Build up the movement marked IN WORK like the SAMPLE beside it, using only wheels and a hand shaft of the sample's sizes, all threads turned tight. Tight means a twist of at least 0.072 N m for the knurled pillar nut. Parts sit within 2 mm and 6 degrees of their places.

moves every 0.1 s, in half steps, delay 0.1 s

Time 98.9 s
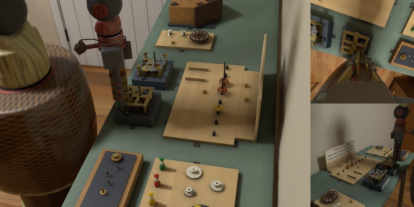C540 R466665457500600500517500402016e420501464

R498498500500388500500
R498498500500388500500
R498498500500386500500
R498498498500386500500
R500498498500392500491
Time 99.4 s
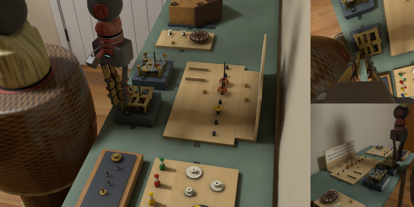C540 R466665457500600500592500461016e421502464

R498498500500410500500
R498498500500434500500
R498498500500464500500
hold
hold
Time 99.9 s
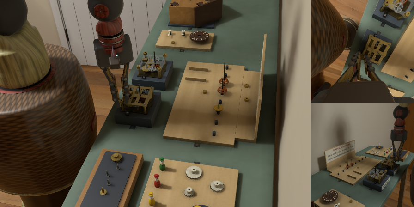C540 R466665457500600500598500519010e421502464

hold
R498498498500522500500
R498498498500546500500
R498498498500576500500
R498498498500598500500
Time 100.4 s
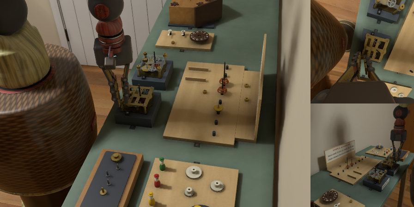C540 R466665457500600500600500498009e421502464

R498498498500610500500
R498498498500612500500
R498498498500612500500
R498498498500612500500
R498498498500612500500
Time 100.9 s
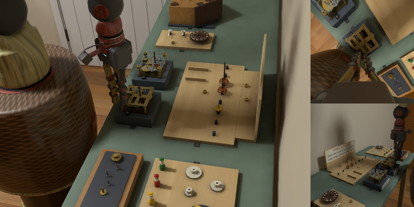C540 R466665457500600500556500417009e421502464

R498498500500614500500
R498498500500614500500
R498498500500612500500
R498498500500612500500
R498496500500612500500
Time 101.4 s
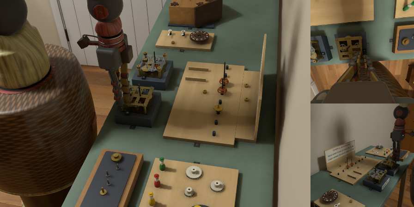C540 R466665457500600500471500404009e421502464

R498496500500612500500
R498496500500612500500
R498496500500612500500
R498496500498612500500
R498496500498614500500
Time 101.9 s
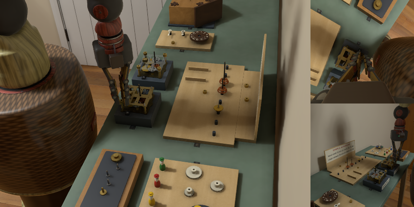C540 R466665457500600500402500481009e421501464

R498496500500614498500
R498496500500612498500
R498496500500612500500
R500496500500612500500
R500496500500610500507
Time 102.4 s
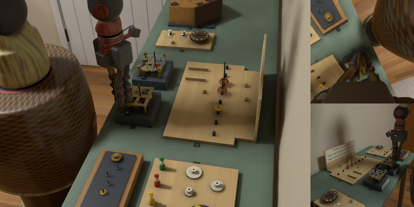C540 R466665457500600500430500571009e421501464

R500496500500590498500
R498496500500566500500
R498496500500536500500
R498496498500510500500
R498496498500480500500
